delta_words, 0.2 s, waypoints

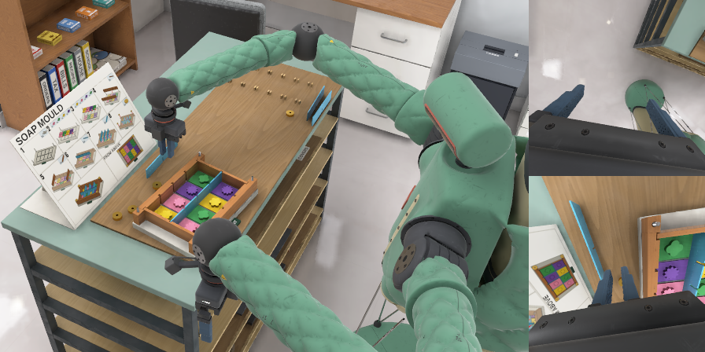R -231 1190 1365, 0 100 0, 90 0 -44, 17. L -42 1026 700, 0 100 0, 32 0 95, 110. Base. Camera 1289, 3 68 73, 100 -5 0

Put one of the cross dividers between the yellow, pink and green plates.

R left 30 down 10 away 40 tipaway 0 L right 0 tipaway 0 B500500500
